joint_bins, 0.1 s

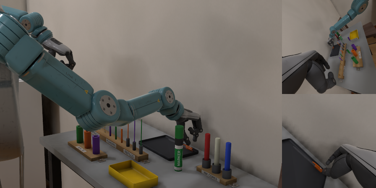R joints 49 12 -34 56 10 -44 28, 690 -190 826, 21 0 -98, 98 2 21, 5, tips 15 33 125, 16 61 125, 6 43 74. L joints 116 75 -119 131 80 -37 12, 413 217 1009, 7 -8 -99, -67 74 -10, 5, tips 18 -32 106, 18 -61 108, 6 -44 74. Torso joints 323. Base. Camera -284 -1341 1384, 54 80 -26, 83 -55 1

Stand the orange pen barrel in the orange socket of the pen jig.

129 125 128 124 128 131 129 11 128 128 128 128 128 128 128 128 128 128 128 128 128 128 128 128 15 128 128 128 128 128 128 128 128 128 128 128 128 128
